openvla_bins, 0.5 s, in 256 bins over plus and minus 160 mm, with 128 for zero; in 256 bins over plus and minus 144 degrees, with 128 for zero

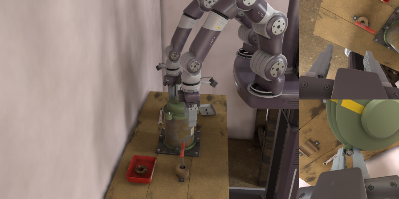R 115 -17 1586, 5 87 49, -55 43 -72, 18. L 153 69 1209, 5 87 48, -9 -48 87, 66. Base. Camera 1728, -5 -87 -48

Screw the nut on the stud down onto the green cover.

128 128 128 129 156 143 1 128 128 128 128 128 128 179 128 128 128
